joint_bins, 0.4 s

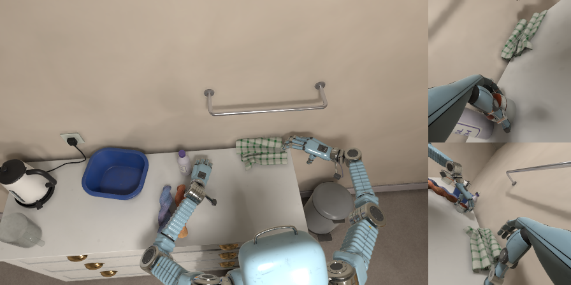R joints 47 50 -35 43 135 -62 -91, 637 -256 939, 18 29 -94, 50 79 34, 108, tips 16 23 126, 25 155 127, 7 155 127, -11 156 122, -28 156 103. L joints 27 41 -31 96 21 -51 15, 599 192 856, 10 24 -97, -93 37 0, 67, tips 16 -47 128, 25 -129 127, 6 -130 127, -11 -130 122, -27 -132 106. Torso joints 443. Camera -44 156 2232, 52 -2 -86, -7 -100 -2

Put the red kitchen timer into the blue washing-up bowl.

128 128 128 128 128 128 128 255 128 128 128 128 128 128 128 128 128 128 128 128 128 128 128 128 128 128 128 128 128 128 136 128 120 129 128 130 128 128 127 128 128 129 128 128 129 128 128
